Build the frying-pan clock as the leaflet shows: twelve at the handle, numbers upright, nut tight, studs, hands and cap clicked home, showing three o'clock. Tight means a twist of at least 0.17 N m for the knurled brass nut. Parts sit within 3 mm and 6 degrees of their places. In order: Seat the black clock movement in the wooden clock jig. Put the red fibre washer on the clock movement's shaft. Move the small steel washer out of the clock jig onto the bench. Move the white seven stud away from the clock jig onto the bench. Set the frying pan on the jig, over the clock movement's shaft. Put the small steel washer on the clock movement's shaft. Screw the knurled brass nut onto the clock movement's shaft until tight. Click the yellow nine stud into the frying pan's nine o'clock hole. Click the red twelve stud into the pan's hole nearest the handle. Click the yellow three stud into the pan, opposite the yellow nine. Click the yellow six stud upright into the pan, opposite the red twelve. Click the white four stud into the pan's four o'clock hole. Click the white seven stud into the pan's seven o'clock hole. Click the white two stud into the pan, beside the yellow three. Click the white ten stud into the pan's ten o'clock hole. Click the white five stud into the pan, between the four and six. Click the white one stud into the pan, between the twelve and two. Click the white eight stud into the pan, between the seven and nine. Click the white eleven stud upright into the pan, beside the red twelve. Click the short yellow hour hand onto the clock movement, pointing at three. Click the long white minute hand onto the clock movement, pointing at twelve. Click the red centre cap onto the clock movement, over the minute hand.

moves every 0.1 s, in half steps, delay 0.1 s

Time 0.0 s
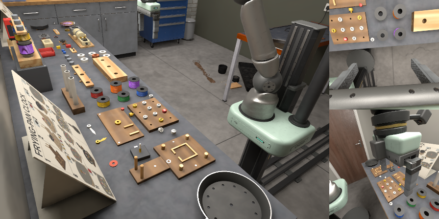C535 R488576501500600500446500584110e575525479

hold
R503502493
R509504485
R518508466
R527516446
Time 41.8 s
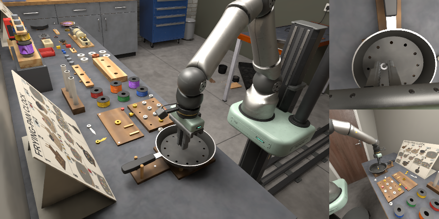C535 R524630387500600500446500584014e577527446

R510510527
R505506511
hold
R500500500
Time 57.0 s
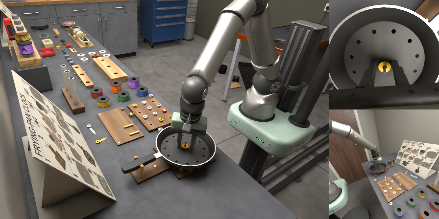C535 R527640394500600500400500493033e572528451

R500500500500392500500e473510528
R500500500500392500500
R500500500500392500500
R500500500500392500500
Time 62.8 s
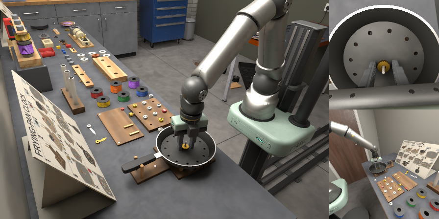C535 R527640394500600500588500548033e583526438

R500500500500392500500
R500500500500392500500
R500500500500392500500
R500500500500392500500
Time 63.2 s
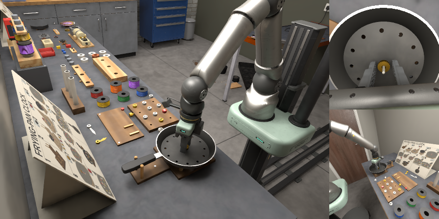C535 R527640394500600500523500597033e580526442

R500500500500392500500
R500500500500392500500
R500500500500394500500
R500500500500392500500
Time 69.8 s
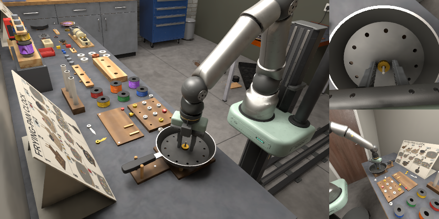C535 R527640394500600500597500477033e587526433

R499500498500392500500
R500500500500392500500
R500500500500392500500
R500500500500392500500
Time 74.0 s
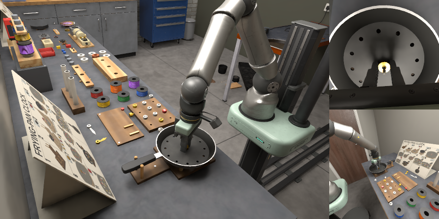C535 R527640394500600500432499426023e568530456

R501498502500608500500
R500498500502606499500
R501498502501608497500
R501498502499608498500
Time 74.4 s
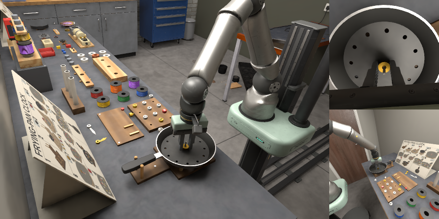C535 R527641394500600500400500501023e572528451

R501498502500608500500
R501500502502608499500
R503500501502608499500
R503498501501608497500
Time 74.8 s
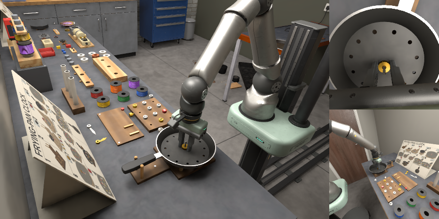C535 R527641394499600500433500575023e576527446

R503498501499608498500
R503498501500608500500
R503498501500608500500
R503498501499608498500
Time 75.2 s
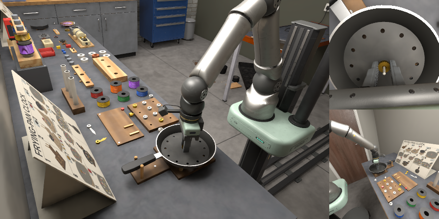C535 R527640394499600500500500600023e579526443

R503498501499608498500
R502498499502608499500
R502498499502608499500
R502498499500608500500e511500488
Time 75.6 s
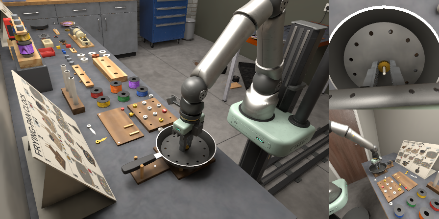C535 R527640394500600500581500559023e584526437

R500500500498608501500
R500498500498608501500
R502498499500608500500
R500498500500604500500
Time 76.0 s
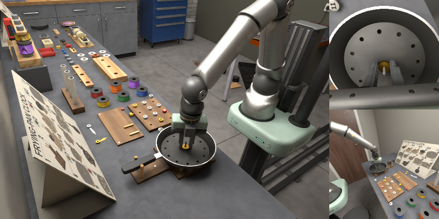C535 R527641394500600500598500480023e586526434

R500498500500584500500
R500500500500560500510
R500500500500532500500
R500498500500510500500
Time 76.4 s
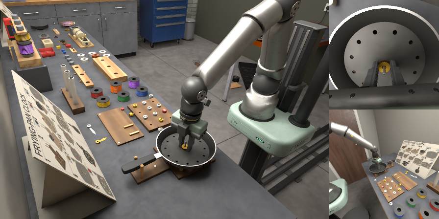C535 R527641394500600500578500438023e588527432

hold
hold
hold
R500500500500496500500
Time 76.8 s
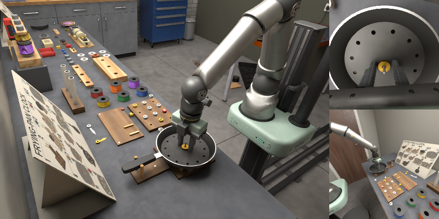C535 R527640394500600500577500436033e589527431

R500500500500478500500
R500500500500454500500
R500500500500426500500
R500502500500406500500
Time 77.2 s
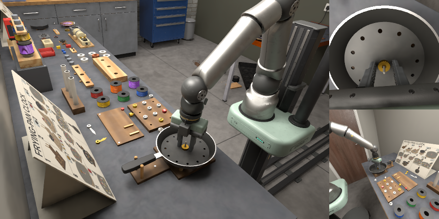C535 R527640394500600500594500466033e587526433

R500502500500398500500
R500500500500396500500
R500498500500396500500
R500500500500398500500
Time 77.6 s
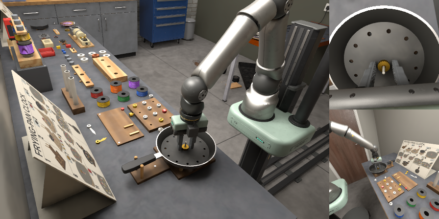C535 R527640394500600500590500544033e584526437

R500500500500398500500
R500500500500396500500
R500500500500396500500
R500500500500396500500e479500523
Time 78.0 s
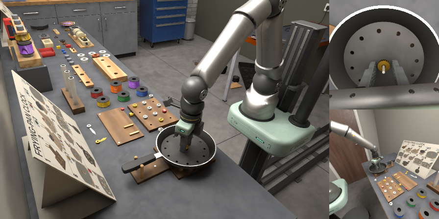C535 R527640394500600500531500595033e581526441

R500500500500396500500
R501500502500396500500
R502502499500396500500
R500500500500396500500
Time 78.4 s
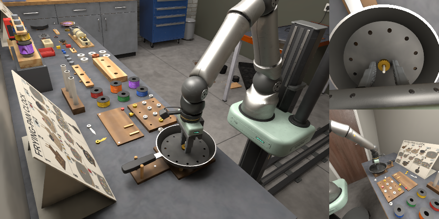C535 R527640394500600500453500588033e577526445

R498500501500396500500
R500500500500396500500
R500500500500396500500
R500500500501398502500
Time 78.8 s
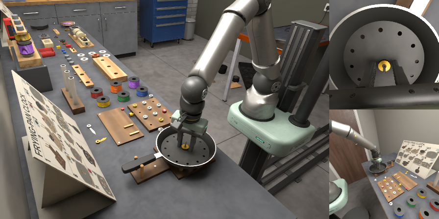C535 R527640394500600500407500537033e574527449

R500500500501398502500
R500500500500396500500
R500500500500396500500
R500500500500400500500e474512527
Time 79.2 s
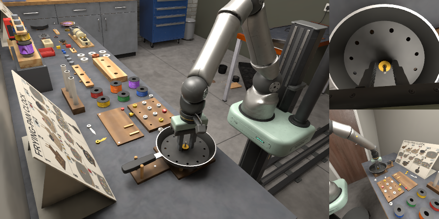C535 R527640394500600500409500459033e571528453

R500500500500418500500
R498500501500442500500
R502500499500470500500
hold
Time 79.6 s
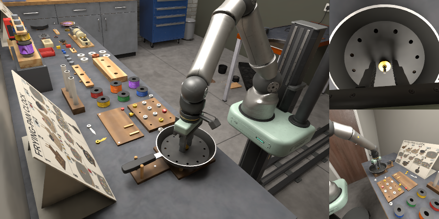C535 R527640394500600500444500417033e566530457

hold
R500500500500500500467
hold
hold
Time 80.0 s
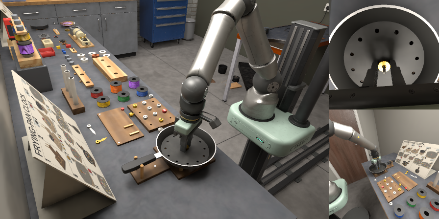C535 R527640394500600500445500416023e566530458

hold
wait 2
R501500502500512500500
R501500502500524500500
R500500500500538500500
